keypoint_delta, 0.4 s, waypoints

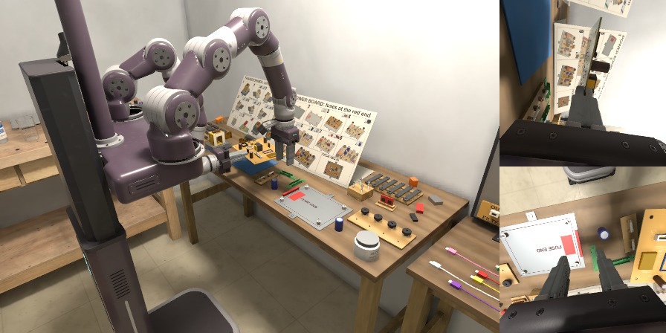R 98 531 1046, 0 100 -1, -60 1 80, 44. L -53 576 1192, 88 0 47, 0 -100 -1, 1. Base. Camera 678, -2 47 88, 100 5 0

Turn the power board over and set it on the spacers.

R500500500 L506524478506503486506494486 B500500500
